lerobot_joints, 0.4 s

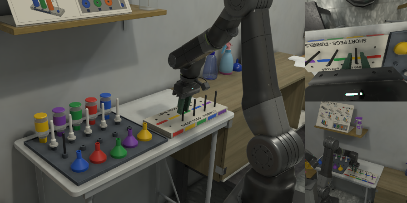R joints 19 28 95 1 48 -9, 477 -212 75, 14 -3 -99, 20 98 0, 26. Torso joints 309. Base. Camera -124 902 641, 51 -76 -39, -82 -57 2
{"j1.pos": 19.4, "j2.pos": 28.5, "j3.pos": 95.2, "j4.pos": 1.4, "j5.pos": 48.4, "j6.pos": -8.9, "grip.pos": 23, "t1.pos": 308.5, "forward.pos": 0.0, "left.pos": 0.0, "turn_left.pos": 0.0}

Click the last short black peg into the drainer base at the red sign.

{"j1.pos": 18.6, "j2.pos": 23.5, "j3.pos": 91.1, "j4.pos": 1.1, "j5.pos": 57.5, "j6.pos": -7.8, "grip.pos": 23, "t1.pos": 308.5, "forward.pos": 0.2, "left.pos": 0.0, "turn_left.pos": 0.0}
